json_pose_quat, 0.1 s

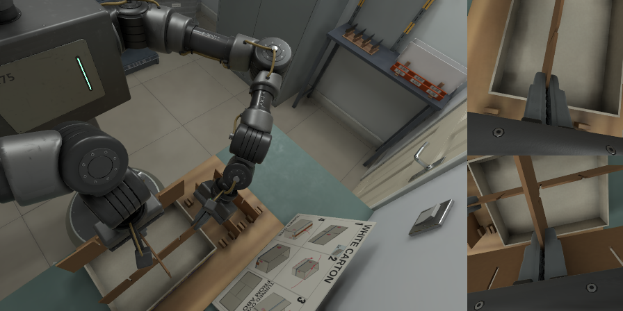R 490 -42 282, 0 0 -100, -5 -100 0, 2. L 533 90 155, -3 -60 -80, -100 5 0, 2. Base. Camera 675 -67 852, -28 48 -83, 71 69 16
{"right": {"position": [0.490, -0.042, 0.282], "rotation": [0.002, -1.000, 0.024, -0.002], "gripper": 0.002}, "left": {"position": [0.533, 0.090, 0.155], "rotation": [0.231, 0.654, -0.686, 0.220], "gripper": 0.002}, "base": [0.000, 0.000, 0.000]}

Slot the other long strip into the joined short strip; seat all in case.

{"right": {"position": [0.490, -0.042, 0.275], "gripper": 0.004}, "left": {"position": [0.533, 0.090, 0.147], "rotation": [0.229, 0.654, -0.686, 0.220], "gripper": 0.004}}
